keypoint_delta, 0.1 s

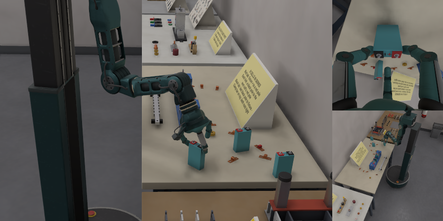R 142 762 1307, 28 92 29, -31 -20 93, 64, tips 0 -41 153, 36 21 153, -34 19 153. Base. Camera 856, 1 44 90, 100 -3 0

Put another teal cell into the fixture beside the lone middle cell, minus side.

R500500500486491543514509458t500523492i471483487m527485488 B500500500
